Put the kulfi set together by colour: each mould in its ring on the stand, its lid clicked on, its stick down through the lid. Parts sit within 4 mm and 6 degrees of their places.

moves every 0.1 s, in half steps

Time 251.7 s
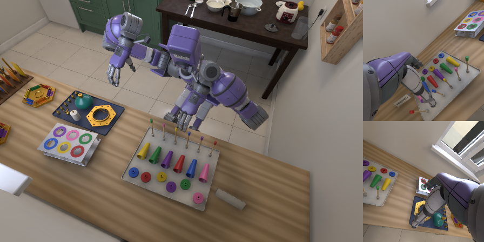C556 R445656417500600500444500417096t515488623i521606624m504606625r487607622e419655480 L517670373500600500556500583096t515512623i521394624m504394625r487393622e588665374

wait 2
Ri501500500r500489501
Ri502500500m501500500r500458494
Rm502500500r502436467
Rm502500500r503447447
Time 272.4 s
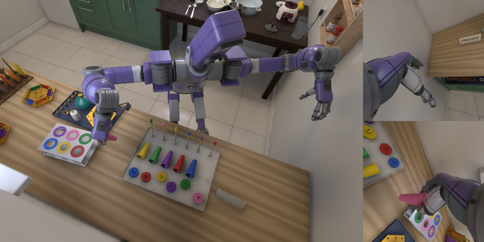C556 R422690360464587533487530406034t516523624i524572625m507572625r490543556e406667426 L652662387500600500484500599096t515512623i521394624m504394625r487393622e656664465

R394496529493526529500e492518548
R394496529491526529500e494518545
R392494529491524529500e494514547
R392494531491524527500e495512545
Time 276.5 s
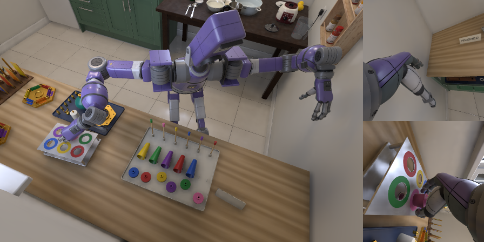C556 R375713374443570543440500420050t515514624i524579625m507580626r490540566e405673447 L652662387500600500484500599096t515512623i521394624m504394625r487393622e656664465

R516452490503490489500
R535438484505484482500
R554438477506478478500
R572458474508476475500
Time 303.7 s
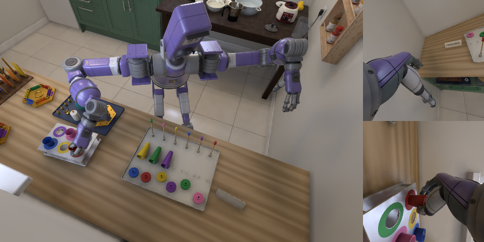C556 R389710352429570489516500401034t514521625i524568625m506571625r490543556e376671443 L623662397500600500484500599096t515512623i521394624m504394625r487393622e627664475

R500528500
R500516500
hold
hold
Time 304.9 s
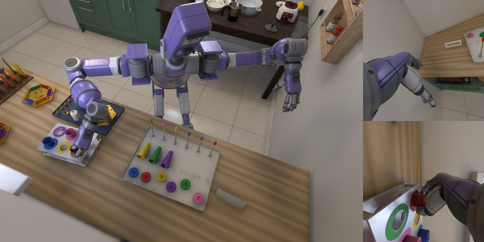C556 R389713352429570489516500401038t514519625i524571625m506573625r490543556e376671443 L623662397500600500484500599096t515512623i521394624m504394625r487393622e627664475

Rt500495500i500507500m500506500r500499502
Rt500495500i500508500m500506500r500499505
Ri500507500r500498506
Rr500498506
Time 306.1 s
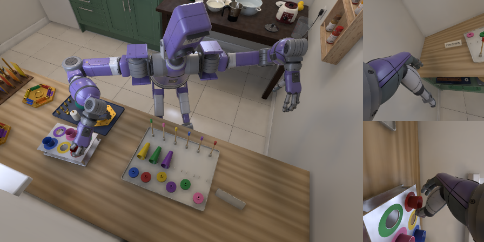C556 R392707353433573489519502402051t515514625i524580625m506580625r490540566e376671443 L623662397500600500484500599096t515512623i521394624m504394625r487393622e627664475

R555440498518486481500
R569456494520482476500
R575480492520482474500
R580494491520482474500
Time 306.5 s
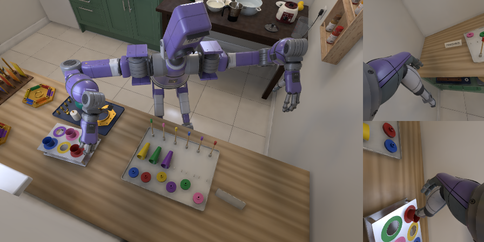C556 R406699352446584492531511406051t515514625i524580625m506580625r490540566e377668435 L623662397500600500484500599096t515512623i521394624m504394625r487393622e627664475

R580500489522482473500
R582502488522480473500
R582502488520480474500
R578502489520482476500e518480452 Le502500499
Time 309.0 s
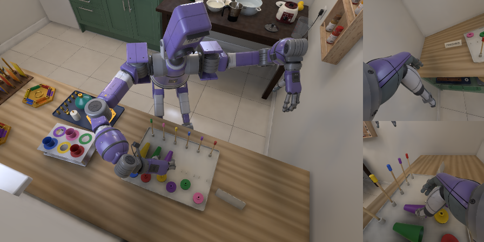C556 R494714342521579558594500466051t515514625i524580625m506580625r490540566e419676381 L623662397500600500484500599096t515512623i521394624m504394625r487393622e627664475

R500504500t500501500
R498520501t500505499i500498500m500497499
R498538501501500502500t500501500m500498500
R496552501t500505499i500498500m500497499
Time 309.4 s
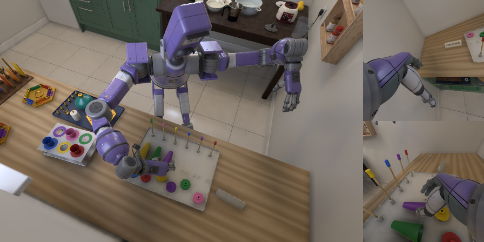C556 R494720342520579558594500467047t515516624i524578625m506578625r490540566e419678381 L623662397500600500484500599096t515512623i521394624m504394625r487393622e627664475

R498558501t500499500m500500501
R498550501
R500536500
R500520500500500500500e504502499
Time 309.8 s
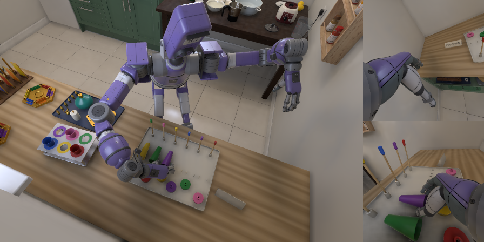C556 R494730342520579558594501467047t515516624i524578625m506578626r490540566e420683381 L623662397500600500484500599096t515512623i521394624m504394625r487393622e627664475

hold
Rm500500499
hold
Rt500503500i500497500m500496500
Rt500505500i500495500m500495500
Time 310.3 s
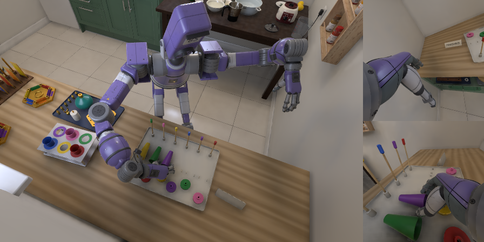C556 R494730342520579558594501467046t515516624i524577625m506577625r490540566e421683381 L623662397500600500484500599096t515512623i521394624m504394625r487393622e627664475

hold
Rt500504500i500495500m500495500
Rt500504500i500495500m500495500
Rt500499500m499500500
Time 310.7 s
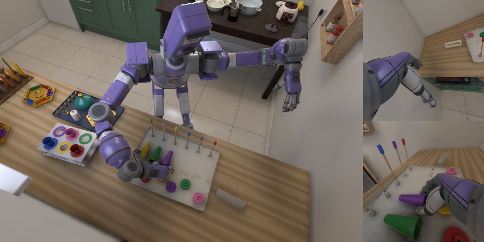C556 R494730342520579558594501467036t515520625i524571625m506572626r490540566e421683381 L623662397500600500484500599096t515512623i521394624m504394625r487393622e627664475

Ri500498500m500501500
Rt500506499m500497499
Rt501512498i499497499m500494498r500500497
Rt501516497i499495499m500492498
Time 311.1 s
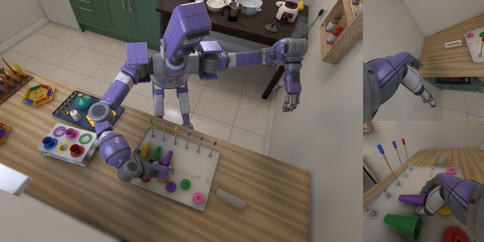C556 R493730342520579558594501467035t515521624i524570625m506572625r490541564e421683381 L623662397500600500484500599096t515512623i521394624m504394625r487393622e627664475

Rt501514498r500500497
Ri499494499r500500497
Rm500492498
Rr500500497
hold
Rt501513497r500501497
hold
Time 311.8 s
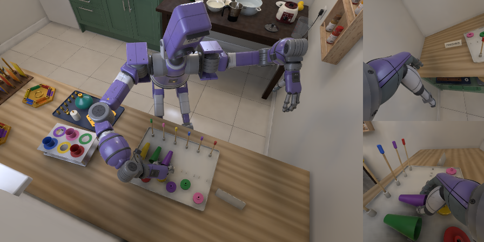C556 R493730342520579558594501467034t515521625i523570625m506571625r490541559e421683381 L623662397500600500484500599096t515512623i521394624m504394625r487393622e627664475

hold
R500476500r500501498
R500446500499502502500
R500418500497504505500
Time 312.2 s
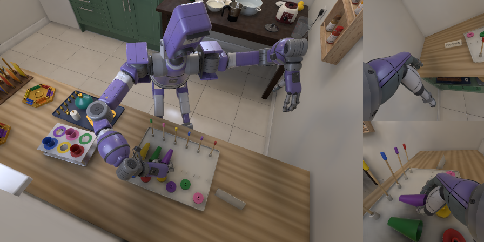C556 R493724342520579558594501466034t515521624i523570625m506571625r490542557e420680381 L623662397500600500484500599096t515512623i521394624m504394625r487393622e627664475

R500402500497504505500
R500392500497506505500e488440501
R495392503496506507500
R478398512493510512500
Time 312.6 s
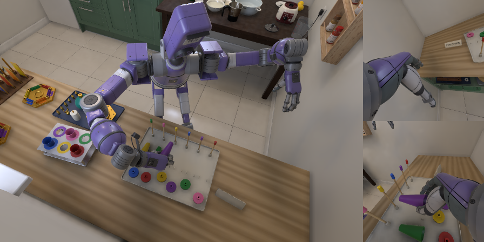C556 R493700343518582554592505461034t515522624i523570625m506571625r490542556e417669382 L623662397500600500484500599096t515512623i521394624m504394625r487393622e627664475

R458404522490514517500
R436430532487518522500
R422454540486520525500e431456558 Le499500498
R413476544486520526500
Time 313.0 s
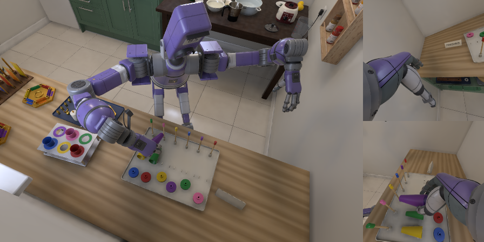C556 R478687349511590543584515448034t515521624i523570625m506571625r490542556e405658391 L623662397500600500484500599096t515512623i521394624m504394625r487393622e627664475

R409490547484520527500
R407496546484522527500
R409498545484520527500
R408498543484520527500
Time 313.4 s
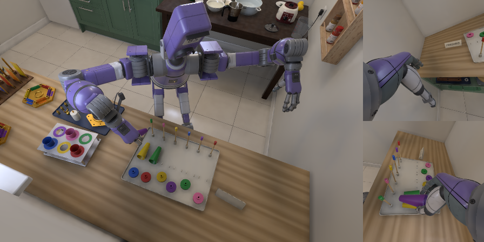C556 R460686358500595533573522435034t515521624i523570625m506571625r490542556e391657406 L623662397500600500484500599096t515512623i521394624m504394625r487393622e627664475

R406498542484522527500
R407498538486522526500
R404498534486520526500
R403498532484520527500
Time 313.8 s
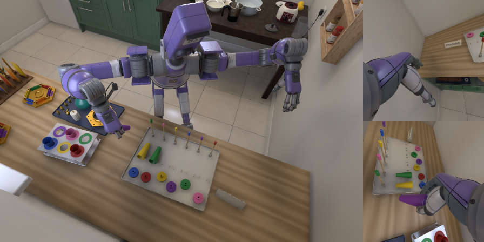C556 R436686366484596521554527420034t515521624i523570625m506571625r490542556e382661421 L623662397500600500484500599096t515512623i521394624m504394625r487393622e627664475

R401498531485520529500
R402498527485520529500t500513497i500494499r500501499
R400500523484522527500
R397500519486522526500
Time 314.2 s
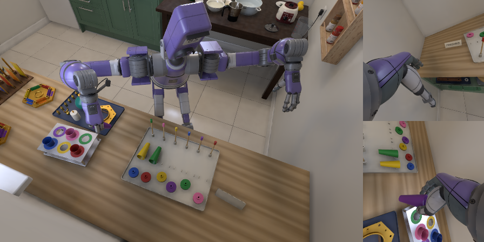C556 R417686371470594514537525411034t515521624i524570625m506571625r490543555e377667435 L623662397500600500484500599096t515512623i521394624m504394625r487393622e627664475

R395500518486520526500
R395500516485520529500
R394500514485520529500
R395500512484520527500
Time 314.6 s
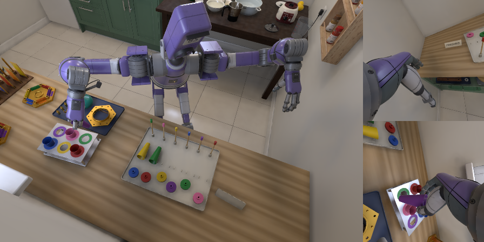C556 R391685375452587510515519403034t515521624i524569625m507571625r490543555e376672448 L623662397500600500484500599096t515512623i521394624m504394625r487393622e627664475

R395502512484520527500
R395502512484522527500
R397502511484522527500e507518548
R409506510484520525500e507518542
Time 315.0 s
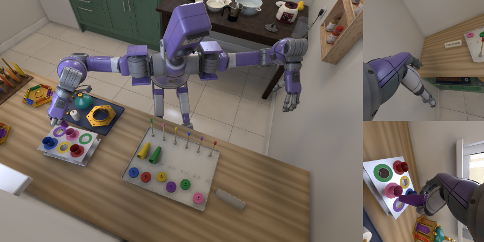C556 R368686377438578509497509400034t515521624i524569625m507571625r490543555e376675459 L623662397500600500484500599096t515512623i521394624m504394625r487393622e627664475

R425512508486518525500e507512535
R451518503489514520500
R479520499493510512500
R494514500496504507500
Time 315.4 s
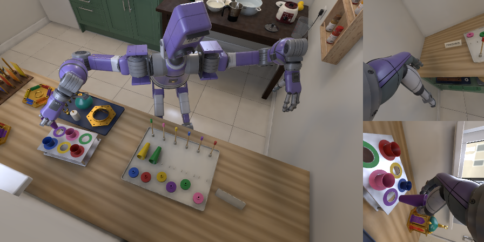C556 R359689378429570511486501401034t515521624i524569625m507571625r490543555e377677465 L623662397500600500484500599096t515512623i521394624m504394625r487393622e627664475

R500504500
hold
R502500499500500500500
hold
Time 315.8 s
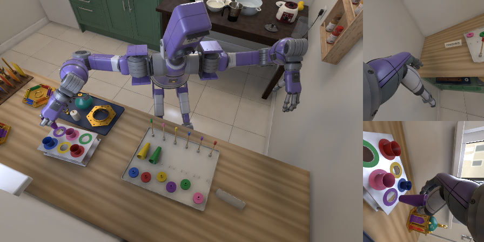C556 R359689378429570510487500401034t515521624i524569625m507571625r490543555e377677465 L623662397500600500484500599096t515512623i521394624m504394625r487393622e627664475

R500504500
R500524500
R501550502500502500500
R501570502e505510519
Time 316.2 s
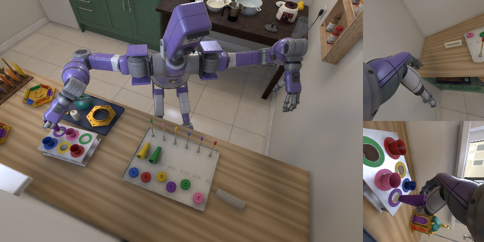C556 R359694378429570511486501401034t515521624i524569625m507571625r490543555e378677467 L623662397500600500484500599096t515512623i521394624m504394625r487393622e627664475

R502580501
R502572501
R500554500
R500540500
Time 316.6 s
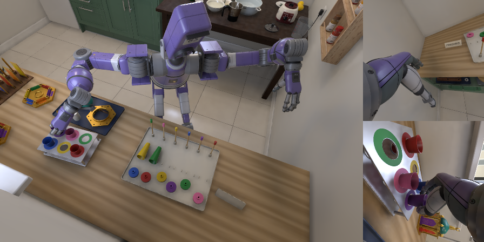C556 R359710378429569511486501401034t515521624i524569625m507571625r490543555e378678470 L623662397500600500484500599096t515512623i521394624m504394625r487393622e627664475

R500528500
R500516500t502513498m499493498
hold
hold
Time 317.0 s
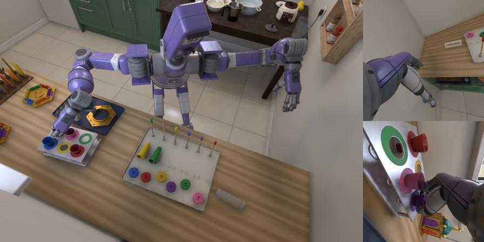C556 R359713378429569511486500401034t515521624i524569625m506571625r490543555e378677470 L623662397500600500484500599096t515512623i521394624m504394625r487393622e627664475

hold
Rt500507499i500497499m500496499
Rt499500500i500499500m501500500
Rt500499500i500501500m500501500
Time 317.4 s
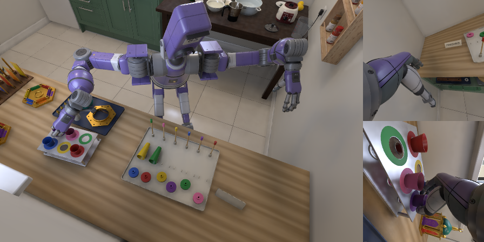C556 R359713378429570511486501401036t515520625i524570625m506572626r490543555e378677470 L623662397500600500484500599096t515512623i521394624m504394625r487393622e627664475

Rt500499500i500502500m500502500
Rt500498500i500503500m500502500
Rt500498500i500503500m500503500
Rt500493500i500508500m500507500r500498504
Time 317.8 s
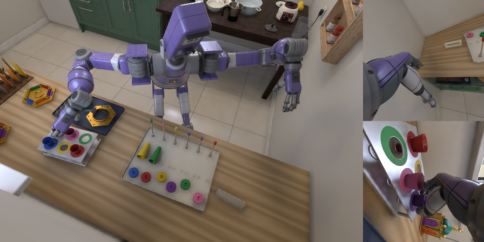C556 R359713378429570511486500401041t515518625i524573626m506575626r490543555e378677470 L623662397500600500484500599096t515512623i521394624m504394625r487393622e627664475

Rt500495500m500506500r500497506
Rr500497507
Ri499502500r500499506
Rr500500505
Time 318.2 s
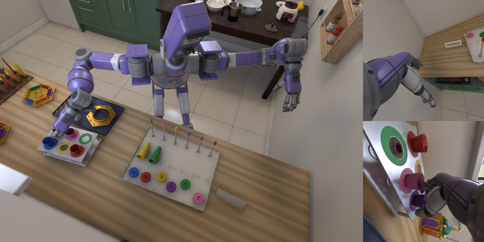C556 R359713378429570511486500401051t515513625i524580625m506580626r490540563e378677470 L623662397500600500484500599096t515512623i521394624m504394625r487393622e627664475

hold
hold
hold
R504486501499498498500e502508499
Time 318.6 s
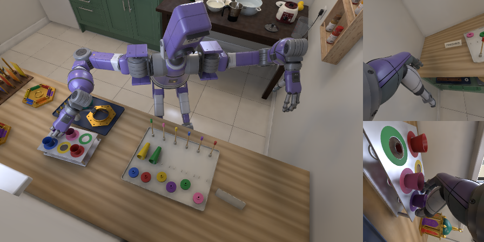C556 R359713378429570511486501401052t515513625i523580626m506580626r490540566e378677470 L623662397500600500484500599096t515512623i521394624m504394625r487393622e627664475

R512464499502494493500
R528446495507490488500
R549436489511484480500
R566448482514480475500
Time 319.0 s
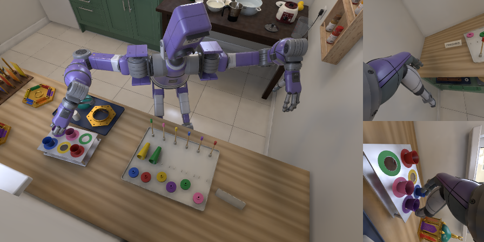C556 R367701377436577508496507400052t515513625i523580626m506580626r490540566e378677468 L623662397500600500484500599096t515512623i521394624m504394625r487393622e627665475

R577470479516480473500e490494449
R581490476517480473500e491494442
R584498475517478473500
R584500475516478473500
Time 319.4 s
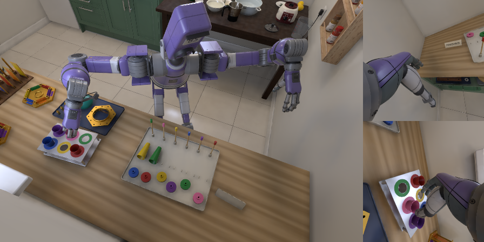C556 R383699373449586509511518402052t515513625i523580626m506580626r490540566e376675456 L623662397500600500484500599096t515512623i521394624m504394625r487393622e627664475

R584500475516478473500
R584502475516478473500
R583504476516478473500
R583502476516478473500
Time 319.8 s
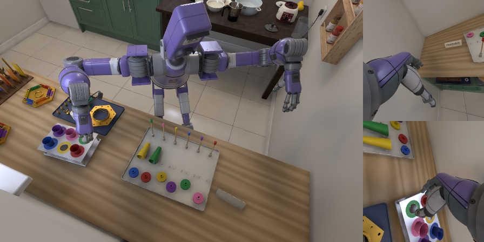C556 R404700367467593514534525409052t515513625i523580626m506580626r490540566e376671445 L623662397500600500484500599096t515512623i521394624m504394625r487393622e627664475

R584502475516478473500
R586502475517478473500
R584502475516478473500
R586504473515478471500
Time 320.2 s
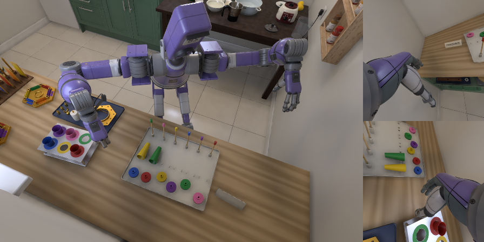C556 R421700363481596520551527419052t515513625i523580626m506580626r490540566e378667431 L623662397500600500484500599096t515512623i521394624m504394625r487393622e627664475

R584504473516480473500
R583504476516478473500e521484440 Le498500501
R586504475516478473500
R586502473515478471500
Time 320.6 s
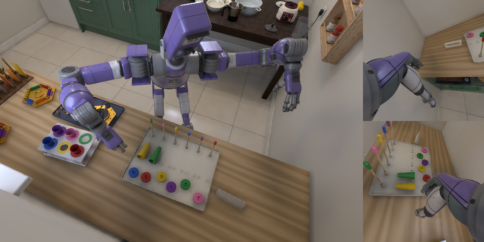C556 R442701357497595531571524433052t515513625i523580626m506580626r490540566e383664418 L623662397500600500484500599096t515512623i521394624m504394625r487393622e627664475

R584504473516480473500
R586504473516478473500
R584506475516478473500
R584508475516478473500e547504438
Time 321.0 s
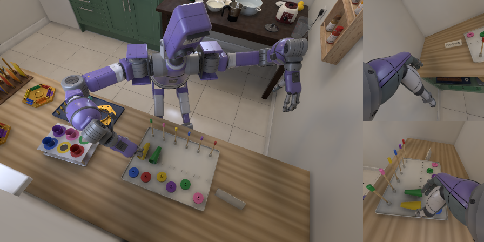C556 R461702352510589544584516449052t515513625i523580626m506580626r490540566e392664403 L623662397500600500484500599096t515512623i521394624m504394625r487393622e627664475

R580512474516480473500
R574524476514480474500
R563542481514480475500
R544552488513484480500
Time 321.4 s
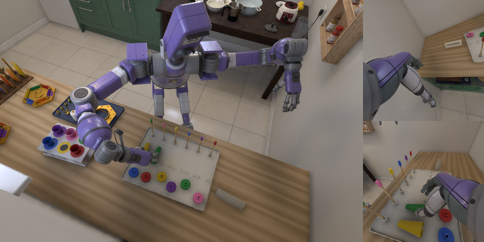C556 R475707348518582554592505462052t515513625i523580626m506580626r490540566e404669391 L623662397500600500484500599096t515512623i521394624m504394625r487393622e627664475

R521552492507490486500
R505538497502496493500
R500518500
R500504500500500500500
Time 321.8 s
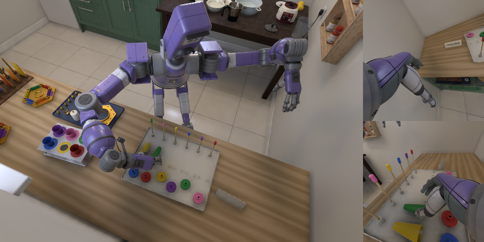C556 R478715347520579558594500467052t515513625i523580626m506580626r490540566e407674388 L623662397500600500484500599096t515512623i521394624m504394625r487393622e627664475

hold
hold
R499518502t500503500i500499500m500498500e498500501
R499538504t500508499i500496500m500496499r500500499
R499554502t500503500i500499500m500498500r500500501
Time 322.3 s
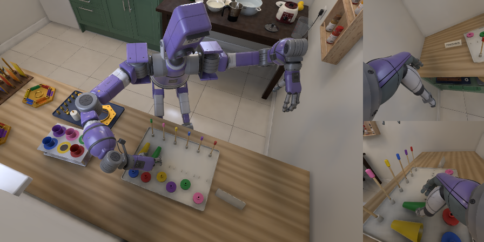C556 R478720348520579558594500467045t515518624i523578626m506578625r490540565e407675388 L623662397500600500484500599096t515512623i521394624m504394625r487393622e627665475

R499556502t499500500i500499500
R501548502t500497500m500501500r500500501
R500536500t500498500
R500520500
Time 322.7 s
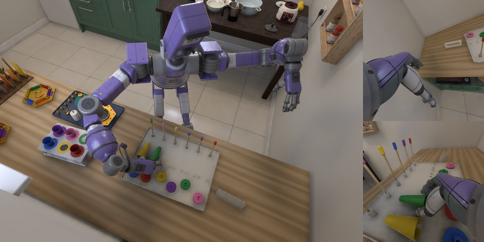C556 R478729348520579558594500467047t515516624i523578626m506578625r490540566e408680388 L623662397500600500484500599096t515512623i521394624m504394625r487393622e627664475

hold
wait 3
Rt500503500i500497500m500497500
Rt500505500i500495500m500495500
Rt500505500i500495500
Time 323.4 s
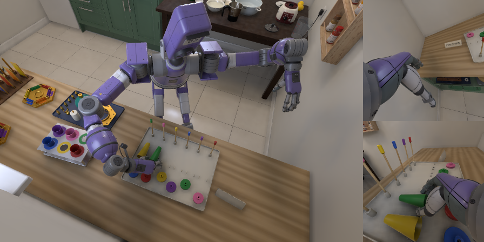C556 R478730348520579558594500467045t515517624i523576626m506577625r490540566e408680388 L623662397500600500484500599096t515512623i521394624m504394625r487393622e627664475

Rt500505500i500495500m500495500
Rt500504500i500495500m500495500
Rt500499500i500495500m501500500
Rt500501500i500499500m500499500
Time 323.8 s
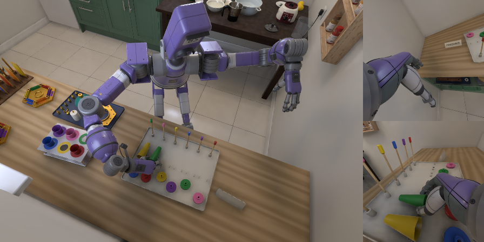C556 R478730348520579558594500467036t515520625i524570626m506572626r490540566e408680388 L623662397500600500484500599096t515512623i521394624m504394625r487393622e627664475

Rt500507499i500498499m500498499r500500499
Rt501513498i500497499m499495499r500500497
Rt501515497i499494499m500493498
Ri499494499r500500497
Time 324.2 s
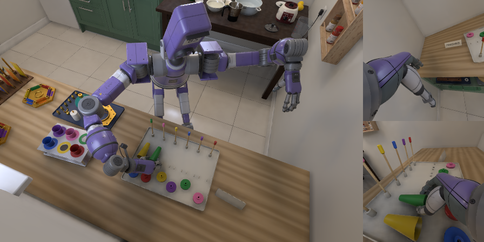C556 R478730348520579558594500467035t515522625i524570625m506572625r490540565e408680388 L623662397500600500484500599096t515512623i521394624m504394625r487393622e627664475

Ri499492498m500492498r500500497
Rr500500497
Rr500500497
hold
Rt501514497i499494499r500501497
